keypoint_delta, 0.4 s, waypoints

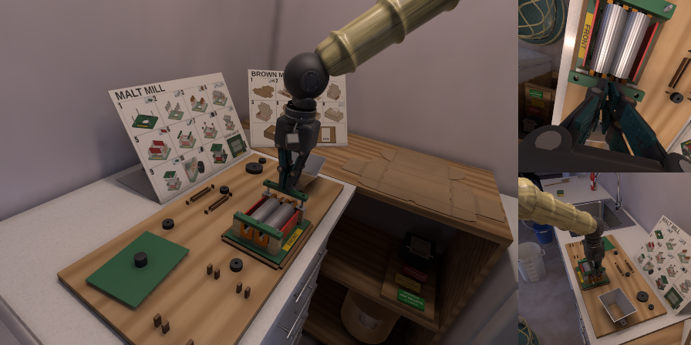R 99 326 546, 0 100 0, -85 0 52, 5. Base. Camera 1363, 4 50 87, 100 -9 0

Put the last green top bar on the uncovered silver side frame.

R500518501496499502505499497 B500500500
